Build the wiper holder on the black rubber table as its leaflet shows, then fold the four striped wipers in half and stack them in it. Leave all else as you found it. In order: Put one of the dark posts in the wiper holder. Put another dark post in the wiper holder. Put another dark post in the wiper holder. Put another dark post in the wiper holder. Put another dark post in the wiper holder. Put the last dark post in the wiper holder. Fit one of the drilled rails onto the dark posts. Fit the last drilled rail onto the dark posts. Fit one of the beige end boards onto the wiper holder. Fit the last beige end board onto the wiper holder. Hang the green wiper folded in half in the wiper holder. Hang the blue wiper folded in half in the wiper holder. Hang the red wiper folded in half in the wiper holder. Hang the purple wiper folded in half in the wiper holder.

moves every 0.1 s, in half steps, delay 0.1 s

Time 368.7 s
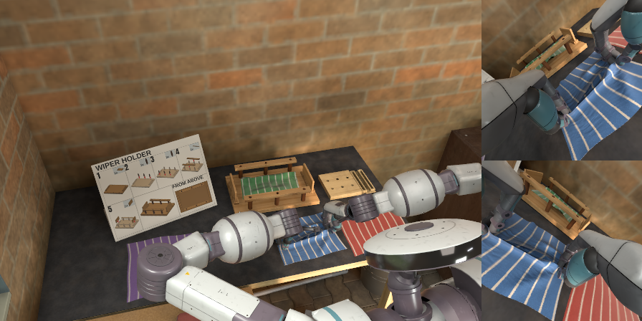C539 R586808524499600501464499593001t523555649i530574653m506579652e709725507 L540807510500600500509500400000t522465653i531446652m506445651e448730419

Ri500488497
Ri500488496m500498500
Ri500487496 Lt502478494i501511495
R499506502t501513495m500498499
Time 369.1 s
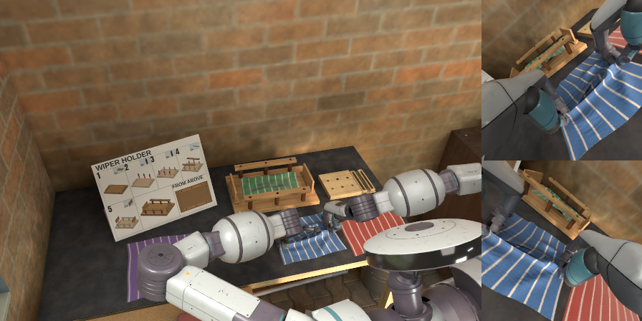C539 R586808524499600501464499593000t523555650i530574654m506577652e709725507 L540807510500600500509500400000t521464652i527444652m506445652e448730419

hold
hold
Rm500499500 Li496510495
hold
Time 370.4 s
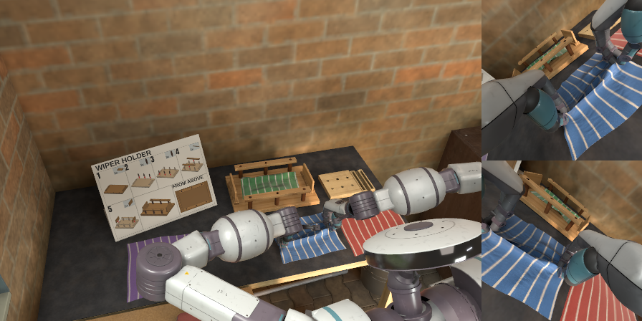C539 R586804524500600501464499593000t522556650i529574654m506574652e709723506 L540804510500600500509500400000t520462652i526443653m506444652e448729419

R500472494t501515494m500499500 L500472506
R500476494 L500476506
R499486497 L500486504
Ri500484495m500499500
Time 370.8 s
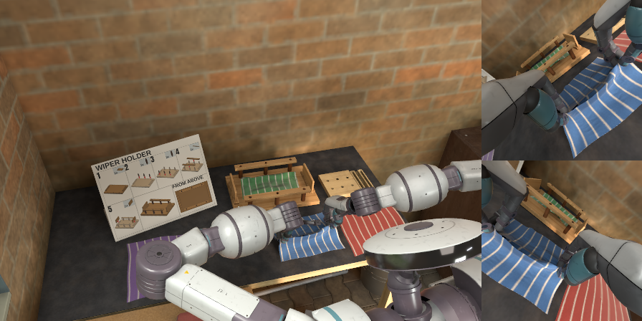C539 R586799523500600501464499593000t523556651i530574655m506574652e710722506 L540800511500600500509500400000t520462652i526443653m506444652e448727419

hold
Ri499484494
Rt502515494i499484494m500498499
hold
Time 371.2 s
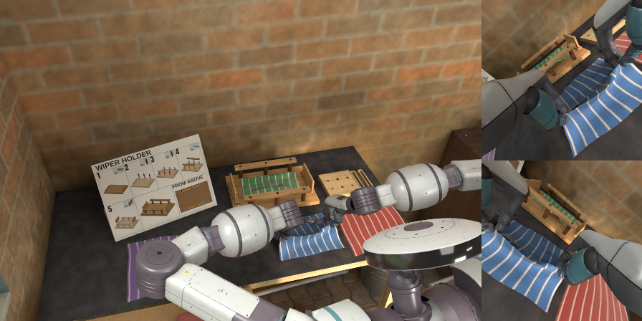C539 R586799523500600501464499593000t522556650i530573655m506573652e710721506 L540799512500600500509500400000t520462652i526443653m506444652e448727419

Rt503515494
hold
L500502500
R500506500 L499508502
R500514500e497500501 L499514504
R500520500 L498518506e499502502
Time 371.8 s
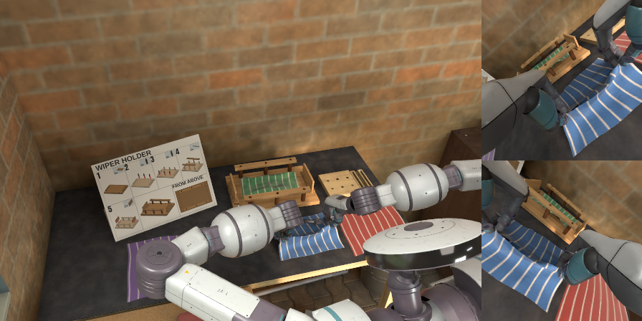C539 R586799523500600501464499593000t522556651i530573655m506573652e710721506 L540800512500600500509500400000t520462652i526443653m506444652e448727419

R500520500 L498518506
R500516500 L500512506
R501514498 L501512503
R500506500 L499506502
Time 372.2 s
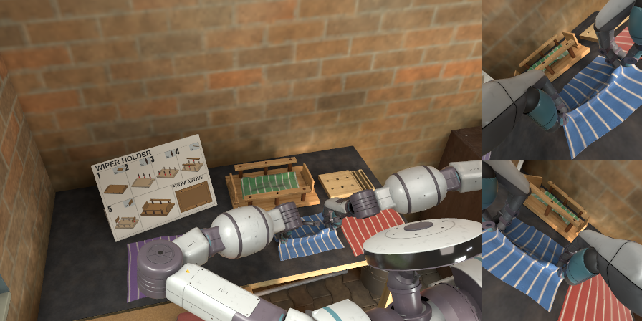C539 R586803523500600501464499593000t522556651i530573655m506573652e709722506 L539803513500600500509500400000t520462652i526443653m506444652e449728420

hold
hold
hold
Rt502513495i499485495m500499500 Lt503481494i502511495m500501499
Rt501501499i499494497m500503501 Lt502489497i503499500m500492501
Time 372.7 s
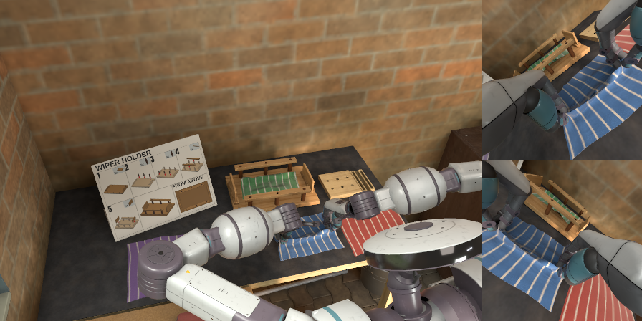C539 R586804523500600501464499593000t522556651i530573655m506573652e709723506 L539804513500600500509500400000t520462652i526443653m506444652e449729420

Rt500485502i499504499m500507502 Lt501499500i502484502m500480503
Rt500479503i499508500m500508503 Lt501504501i503477502m500482502
Rt500477503i500509501m500506502 Lt500507502i502479502m500485501
Rt500488501i500506501 Li501487500m500490500
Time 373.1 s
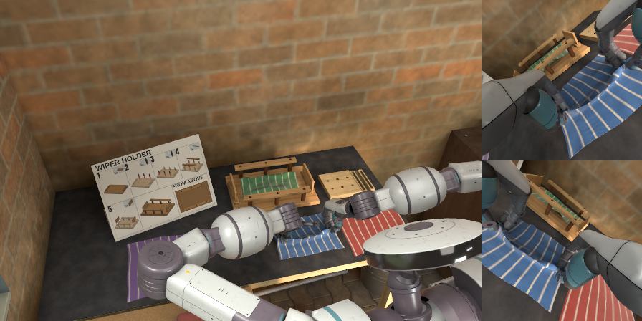C539 R586804523500600501464499593017t521542653i529578654m506580654e709723506 L539804513500600500509500400016t521462653i529426655m506426654e449729420

Rt500496500 Lt500502500i501496499m500494500
hold
Rt500501500 Li500501500
Ri500499500
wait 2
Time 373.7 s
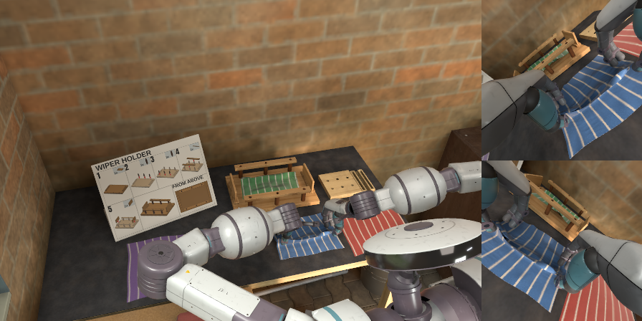C539 R586804523500600501464499593026t521535653i530581655m506581655e709723506 L539804513500600500509500400026t521465653i530419654m506419654e449729420

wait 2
R500496500 L500496500
R500490500 L500488500
R500480500 L500480500
R500472500 L500472500
R500472500 L500472500
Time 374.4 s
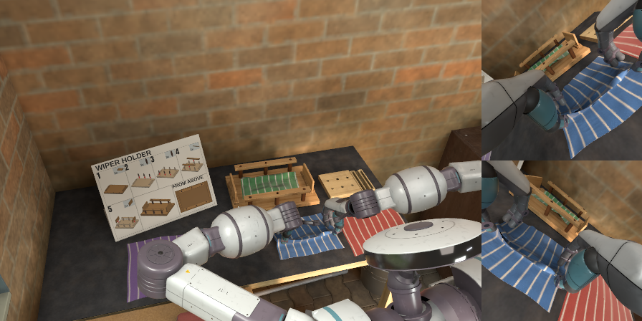C539 R586802523500600501464499593026t521535653i530581655m506581655e709722506 L539802513500600500509500400026t521465653i530419654m506419654e449728420

hold
hold
hold
hold
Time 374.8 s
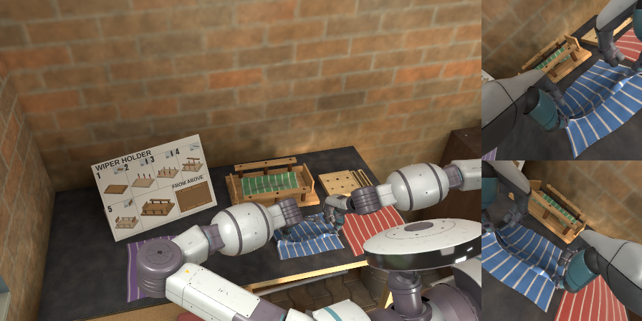C539 R586798523500600501464499593026t521535653i530581655m506581655e710721505 L539798513499600500509500400026t521465653i530419654m506419654e449726419

L500500500
hold
R502496494 L502496494
R504494489498500499500 L502494488498500499500
R505488481494500498500 L503490480496500499500e498486493
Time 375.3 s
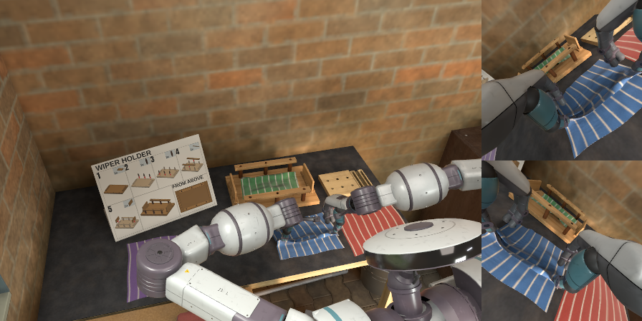C539 R586798522500600501464499593026t521535653i530581655m506581655e710721505 L539798513500600500509500400026t521465653i530419654m506419654e449726419

R505486474493500497500e497482497 L506486472494500498500
R506486466493500497500 L509486465494500500500
R508490460493500497500 L509488459492500499500
R509496459493500497500 L511496455492500499500
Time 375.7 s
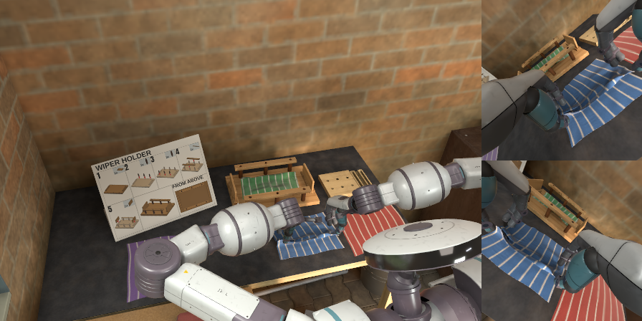C539 R587796517501600497464504593026t521535653i530581655m506581655e710718505 L541796507500600497509497400026t521465653i530419654m506419654e448724417

R512502457493500495500 L511502455494500500500
R510508457493500495500 L511508455494500500500e495496490
R508514460493500497500 L509512459494500500500e496498492
R507522469494500498500 L508518467e498502495
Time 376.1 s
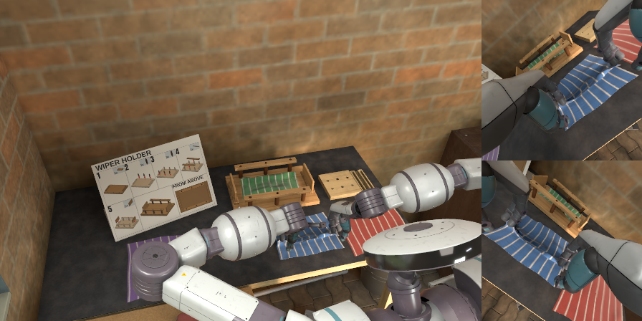C539 R589796508503600492464509593026t521535653i530581655m506581655e711718505 L543796498501600493509493401026t521465653i530419654m506419654e447724415

R507530477496500499500 L505530474496500499500e499512497
R502532488 L503534486
R500534494498500499500 L502536494498500499500
R500528500 L501528498
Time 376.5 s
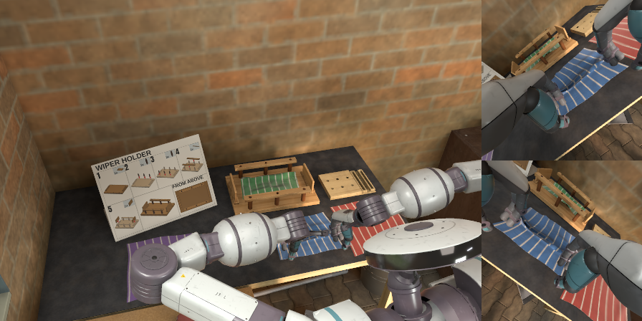C539 R590801503504599489465511593026t521535653i530581655m506581655e710720505 L544801492501600490509490401026t521465653i530419654m506419654e446725414

R500522500 L500522500
R500512500 L500512500
hold
hold
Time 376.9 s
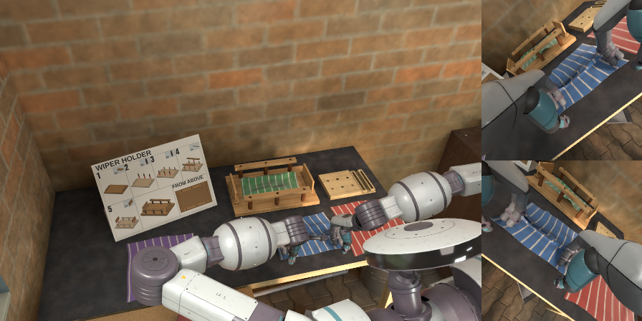C539 R590806503505599489465512593026t521535653i530581655m506581655e709723506 L544806492501599490509490401026t521465653i530419654m506419654e446728415

hold
R500502500 L500502500
R500504500 L500504500
R501506498 L500506500
R501506498 L500506500
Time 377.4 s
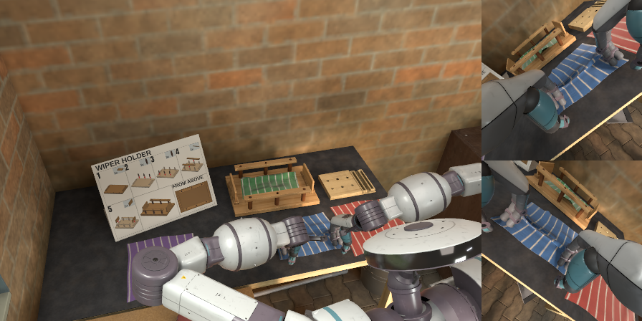C539 R590806503505599489465512593026t521535653i530581655m506581655e709723506 L544806492501599490509490401026t521465653i530419654m506419654e446728415

R501506498 L500508500
R500506500 Li500499500
R500508500
Ri500501500 L499506497
R501506496 L500506496i500498501
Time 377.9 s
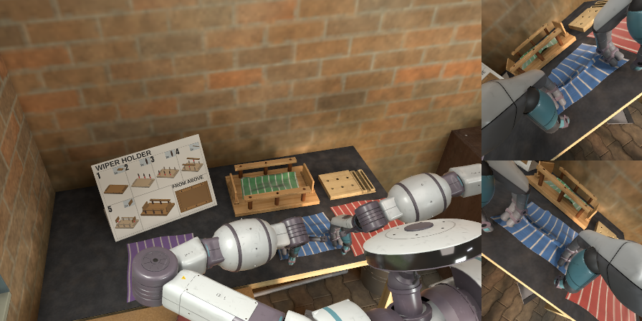C539 R590807503504599490465511593026t521535653i529580655m506581655e709724506 L544807492501600491509491401026t521465653i530420654m506419654e446729415

R502506494 L500506494
R503506493i501501500 L501506492
R504506491 L502508490
R502506488 L502508488
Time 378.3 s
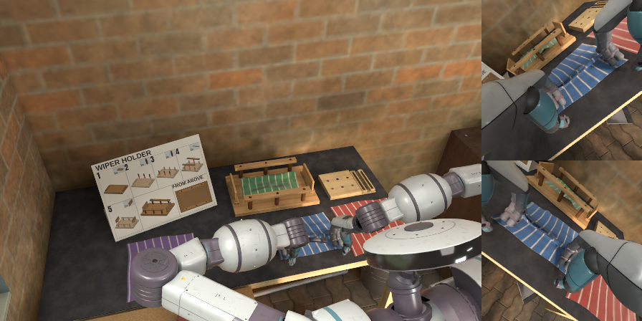C539 R591807502504599490465511593027t521535653i530583655m506581655e710724506 L544806491501600491509491401027t521465653i530417655m506419654e446729414

R503506486i500497500 L503508486
R502506484i500495499 L504506482i500503499
R503506482i500494499 L505508481i501505499
R503506480i500493499 L505506481i501506499
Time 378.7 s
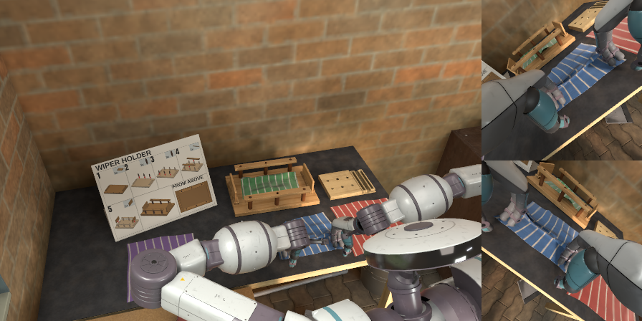C539 R591806500504599490465511593028t521535653i530585655m506581655e710724506 L545806489501600491509491401028t521465653i530415655m506419654e445729413

R504504482i500494499 L504504482i500506499
R504504482 L504504482i500506499
R504504482i500496499 L504504482i500505499
R504502484 L503504486i500503500
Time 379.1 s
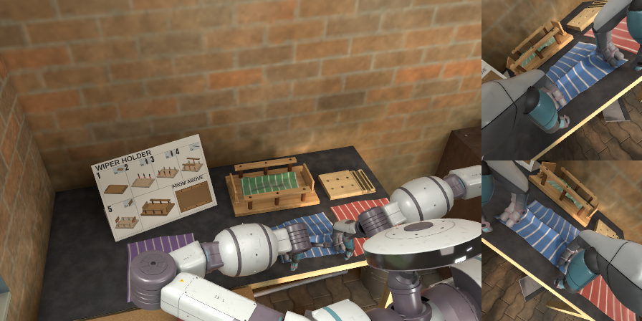C539 R592807497504599490465511593026t521535653i530580654m506581655e710725506 L546807486501600491509491401026t521465653i530420654m506419654e445730413

R502502488 L502504488i500502500
R502504490 L502504490
R501504492i500499500 L502506490
R503504493 L503506493i500502499
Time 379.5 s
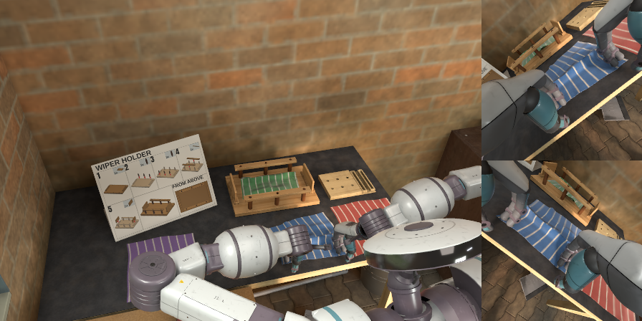C539 R592807495504599490465511593026t521535653i530579654m506582655e709725506 L546807484501600491509491401026t521465653i530420655m506419654e445730412

Ri499500500m500499499 Li500502499
hold
R501504498i500499500 Li499502500
Ri500499500 Li499502500
R500500500m500500501 L501500498
R500490500500500500500i500499500 L498492499
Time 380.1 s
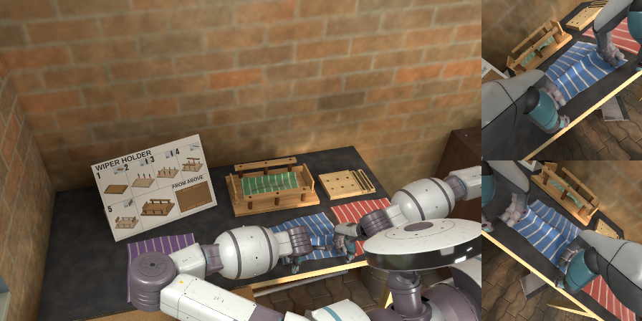C539 R592807494504599490465511593026t521535653i530580654m506581654e709725506 L546807484501600491509491401026t521465653i529419655m506419654e445730412

R500476504502498501500i500499500 L497480501i500501500
R498462510504498501500i500501500 L498466506502502501500i501499500
R495458519506500502500 L499460515504502501500i501498500
R491466535506500502500e504480495 L494464528504500501500e501488503
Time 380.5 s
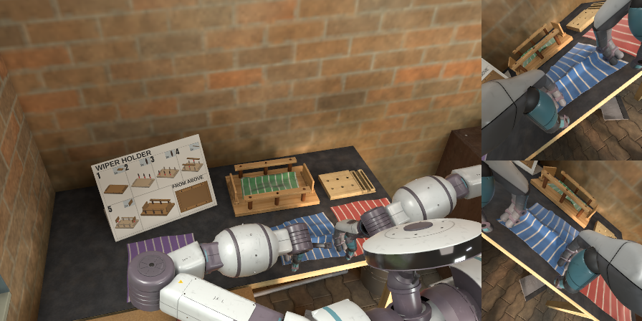C539 R592803495504600491464510593025t521535653i530580655m506581655e711723505 L546803484501600491509491401025t521465653i529421655m506419654e445729411

R485478552e503484497 L490476543504500501500i500499500e508482512
R482490566504500501500e496492499 L488488555e506484513
R480496571e495498502 L485494563e507490515
R482502572504500501500e492502504 L485500563502500501500e506500517
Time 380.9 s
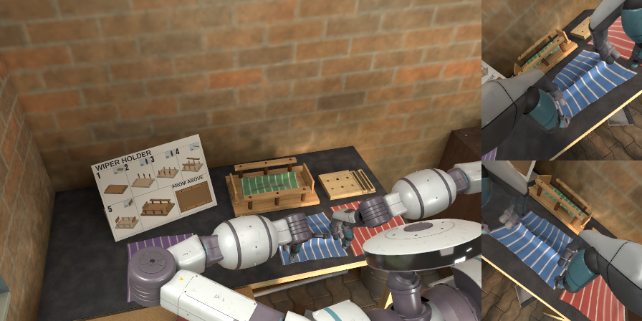C539 R589797505503600494464507593026t521535653i530581654m506581655e711720505 L544797492500600493508493401026t521465653i530419654m506419654e446725413

R479500573e493502506 L484500565504500500500e508502518
R480502571504500501500e489504507 L484502565504500500500e511506521
R480500571e489504507 L484500565504500500500e508504518
R482500572504500501500e486502510 L487500563504500500500e509502521
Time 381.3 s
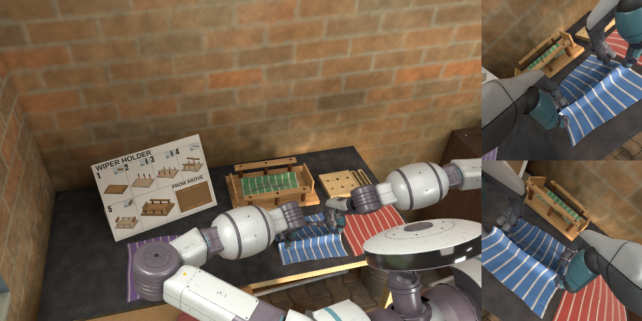C539 R585797521502600496463505593026t521535653i530581654m506581655e708721506 L541798506500600495508495400026t521465653i530419654m506419654e448726418

R480502570e486504508 L486504561506500502500e509506521
R482510564503500503500e485510507 L487512553e509512521
R484520549503500503500e484512509 L492522540e508516518
R488532532e486516510 L495534524e506518513
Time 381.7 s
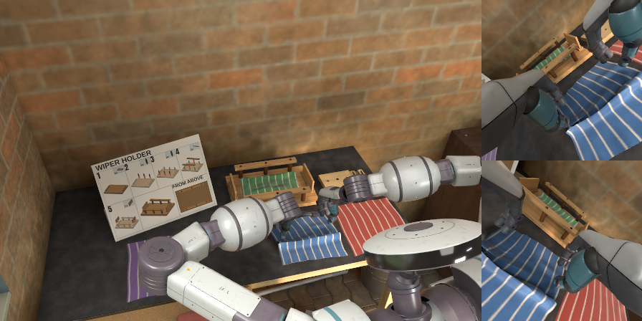C539 R581798533501600497463504593026t521535653i530581654m506581655e706721508 L538798517500600497508497400026t521465653i530419654m506419654e450726421

R491536514e485516507 L498536512e502516507
R495536502 L499532504503500499500e501516503
R497524501502500501500 L500520500
L498510499
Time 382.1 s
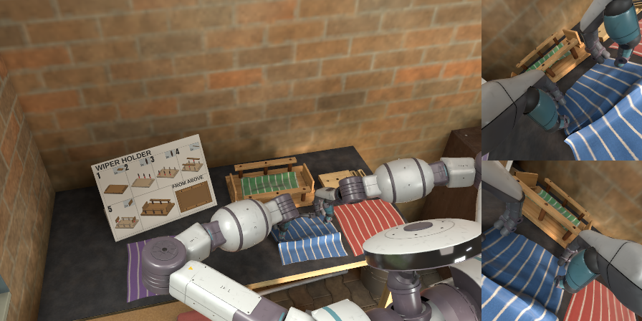C539 R579805538501600497463503593026t521535653i530581654m506581655e703724509 L538805520500600497508497400026t521465653i530419654m506419654e451730424

R500504500
hold
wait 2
R500502500 L501502498
R500504500 L501506498
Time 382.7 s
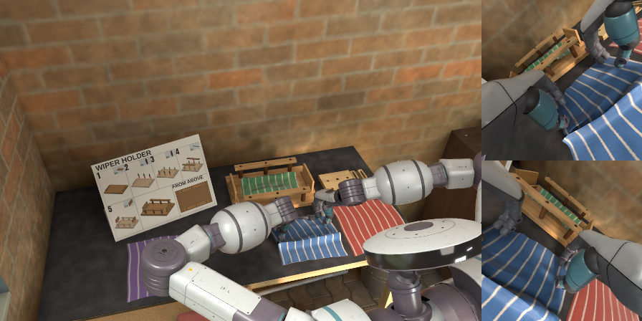C539 R579806538501600498463502593026t521535653i530581654m506581655e703725510 L537806520500600498508498400026t521465653i530419654m506419654e450731423

R500506500 L500508500
R500508500 L499508502
R500508500 L500508500
R501508498
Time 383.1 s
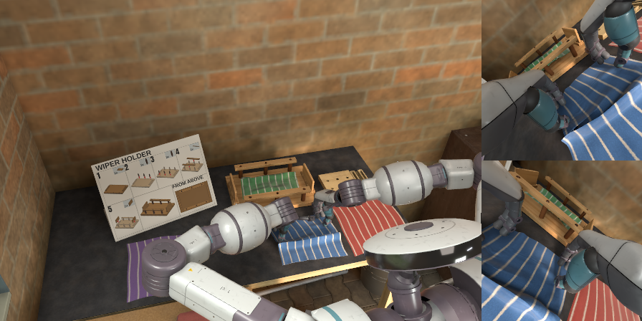C539 R579807538501600498463502593026t521535653i530581654m506581655e703726510 L537807520500600498508498400026t521465653i530420654m506419654e450731423

Rm500501500 L500506500
Ri500501500 Li500499501m500500501
R500508500 L499508502
R499508502 L499508504i500498501
R500506504 L500508506
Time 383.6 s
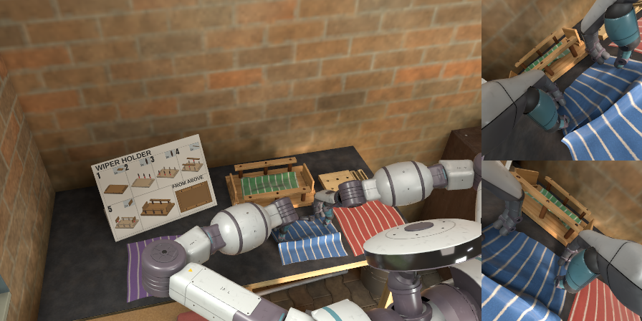C539 R579807538500600499464501593026t521535653i530581654m506581654e703726510 L537807520500600499508499400025t521465653i530421655m506420654e450731423

R500508504 L498508510m500498500
R502508507 L497508514i500496500
R501508509i501502501 L496508518i500494501m500497501
R501508513 L495508519
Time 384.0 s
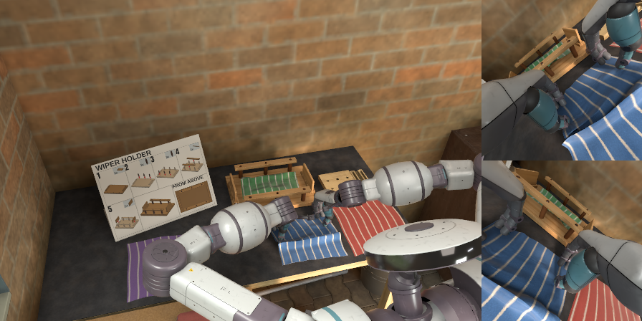C539 R579807538500600499463501593025t521534653i530580654m506580654e703726510 L537807522500600498508498400026t521467653i530421654m506419654e451732424

R501508515 L494508521t500497500i500495501m500498501
R501508515i500504502m500503501 L493508523i500494501
R501508515i500505502 L493508523
R503508516t500502500i499505502 L493510523
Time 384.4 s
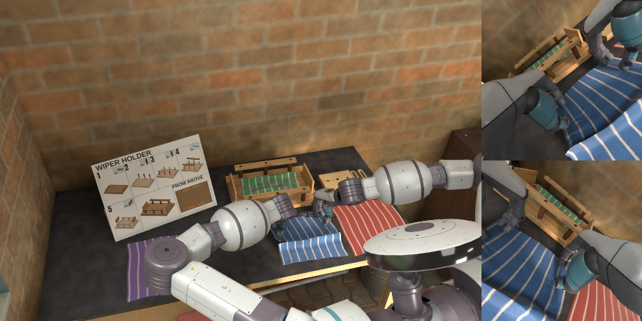C539 R579807540500600498463502593026t522533653i530579654m506580654e703726510 L536807525500600498508498400028t521467654i530419654m506419654e452732425

R503508516 L493510523t500496500i500495502
R503508516i499507501m499503501 L493508523
R501510515i500507501 L493508525t500495499m500498501
R501508515i500508501m499502502 L493510525t500496499
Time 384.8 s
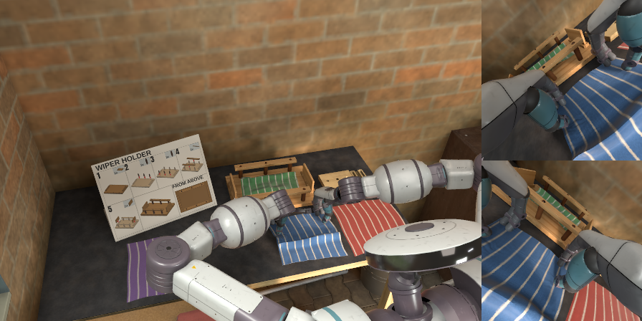C539 R579807542500600498463502593025t522535654i530579655m506581654e703727510 L536807529500600498508498400026t521465654i530420655m506418655e453732427

R501508513 L495510524i500493501
R501508513i500507501m500502502 L496508522t500501499
R501510513 L494508521t500502500i501491501
R501510513m500504501 L496508518
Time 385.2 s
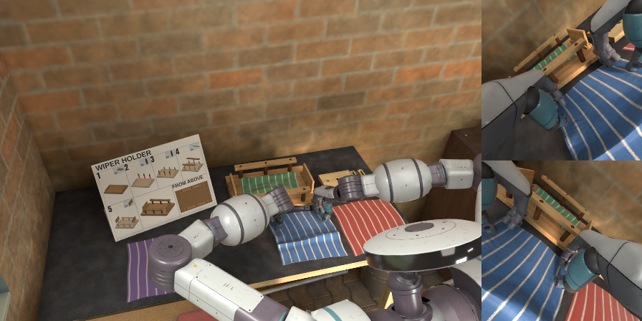C539 R579807544500600498463502593026t522535654i530582655m505580655e703727510 L535807533500600498508498400023t521463653i530420654m506419655e454733429

R502508511m500505501 L494508515i501492502
Li500492502
Rm500505502 L497508507t500501500m499497500
hold
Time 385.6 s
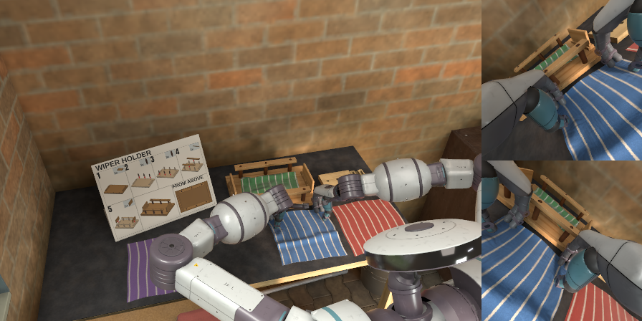C539 R580807545500600498463502593026t522535654i530582655m506581654e703727510 L534807535500600498508498400026t521465653i530419655m506418655e454733430

Ri500504500m500504501
Ri500503500 Lm500499500
hold
R500508504i500502501 Lm500501500
Ri500501501m500504502
R500508506 L498508506m501502500
R499510508 L496510509
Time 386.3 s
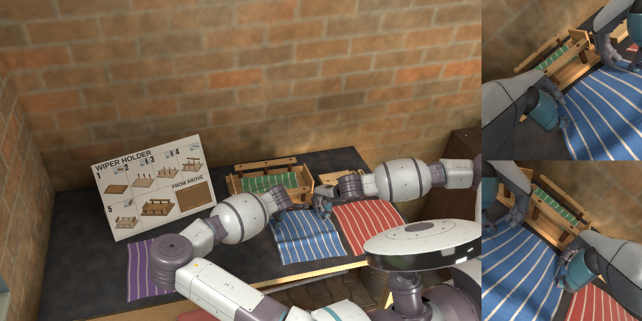C539 R580807545500600499463501593027t522535654i530583655m506582654e703727510 L534807535500600499508499400027t521465653i530419655m505417654e454733430

R500510511 L496510511
R500508511i500502501 L496508511
Rm500505502 L496510509
R499510508 L496510509
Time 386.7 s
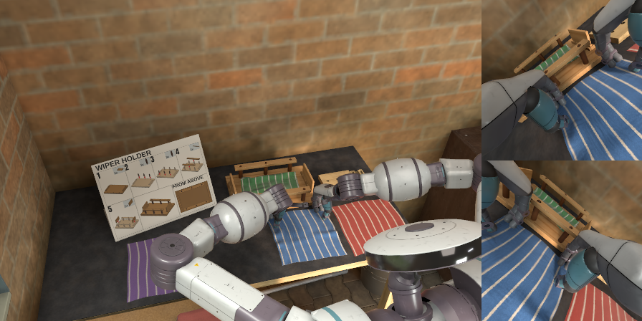C539 R579807546500600498463502593025t522535654i530581655m506581654e703727510 L534807536500600498508498400026t521465653i530419655m506419654e455733430

Li500491502
R500508506i500504500m499505502
hold
Ri500505500
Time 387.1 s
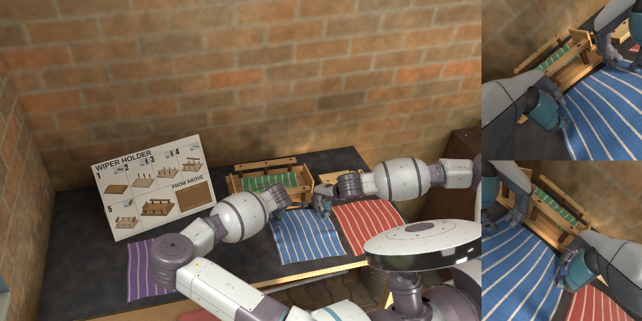C539 R579807547500600499463501593025t522535654i530580655m506581654e702727510 L534807537500600499508499400026t521465653i530420655m506419654e455733430

hold
Rm500506502
Ri500501501 L498508506i500490501
R500504504 L498504506
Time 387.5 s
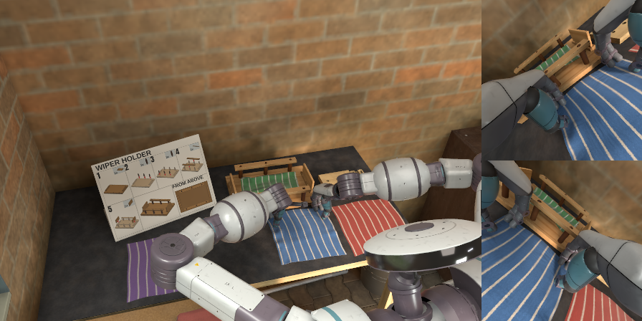C539 R579807547500600499463502593027t522535654i530583654m506581654e702727510 L534807537500600499508499400026t521465653i530420655m506419654e455733430

R500500504i500500501 L499500504
R501494503 L499494502
R501488503 L499488502i500497501
R499488502i500498499 Li500502500
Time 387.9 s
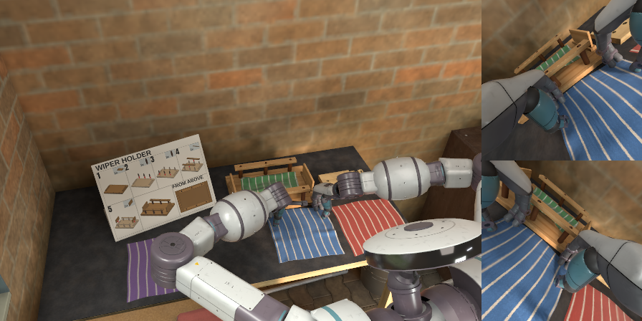C539 R579807547501600498463502593028t522535654i530583656m506583655e703727510 L534806537500600498508498400030t521465653i530410656m506419654e455733431

Rm499503500 Li500507499
Rm499501500 L500500500i500508499
Rm500497499
hold
